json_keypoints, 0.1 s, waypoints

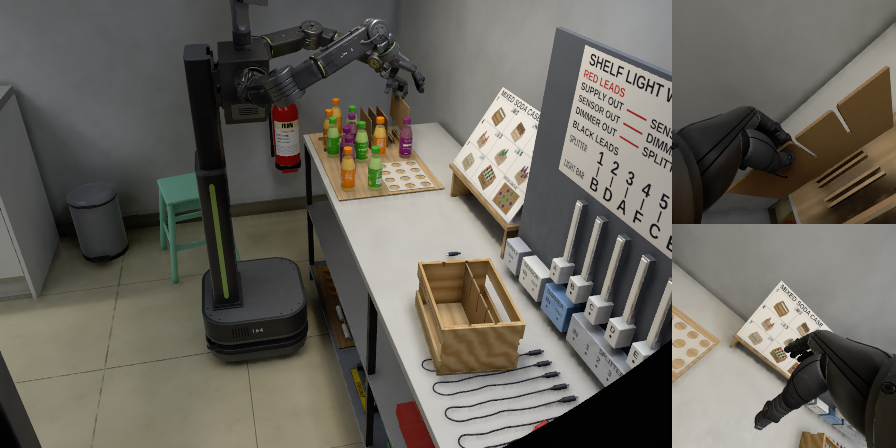R 499 -443 1251, 0 0 -100, 100 -1 0, 81, tips 13 -10 103, 18 89 104, 3 90 105, -11 90 102, -24 88 86. L 698 222 980, 0 0 -100, -100 -2 0, 0, tips 12 -33 104, 20 -45 105, 5 -46 105, -8 -34 48, -18 -34 43. Base. Camera -13 -2038 1806, 16 84 -52, 98 -19 -1
{"right": {"points": [499.7, -443.6, 1371.4, 449.2, -442.8, 1251.5, 549.8, -443.6, 1251.3], "thumb": [12.6, -10.4, 103.3], "index": [17.7, 89.0, 104.3], "middle": [3.3, 89.6, 105.3], "ring": [-10.5, 89.9, 102.2], "little": [-23.6, 87.9, 85.8]}, "left": {"points": [697.5, 221.5, 1099.7, 687.8, 221.6, 979.7, 707.7, 222.1, 979.7], "thumb": [12.4, -32.8, 104.2], "index": [19.8, -44.9, 105.3], "middle": [4.9, -45.6, 104.6], "ring": [-8.1, -34.1, 47.8], "little": [-18.0, -33.7, 43.3]}, "base": [0.0, 0.0, 0.000]}

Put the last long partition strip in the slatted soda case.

{"right": {"points": [499.4, -443.1, 1371.5, 449.0, -443.2, 1251.5, 549.6, -443.2, 1251.4]}, "left": {"points": [691.4, 208.7, 1186.5, 682.3, 208.6, 1066.4, 702.3, 208.9, 1066.6], "thumb": [13.8, -42.2, 100.4], "index": [18.6, -39.7, 103.2], "middle": [4.9, -42.3, 102.7], "ring": [-8.2, -34.2, 47.7], "little": [-17.8, -33.8, 43.2]}, "base": [0.0, -0.4, -0.001]}
